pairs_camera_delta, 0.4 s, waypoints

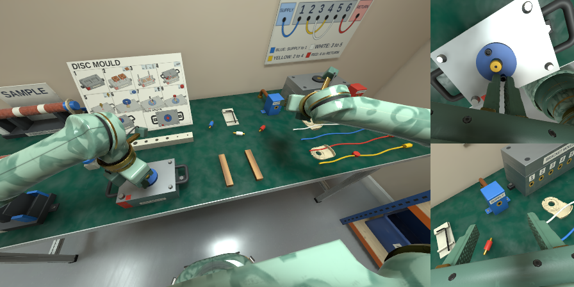R 289 -142 522, 15 -27 95, 98 16 -11, 77. L -214 116 423, 0 63 77, 87 38 -31, 8. Base. Head -12 51. Camera 488, 0 -63 -78

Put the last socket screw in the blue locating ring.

R: position x=+0 y=+0 z=+0 | L: position x=+1 y=+0 z=-1 rotation rx=+0.1 ry=-11.7 rz=-13.8 grip=+15 | base forward=+0 left=+0 turn_left=+0.0
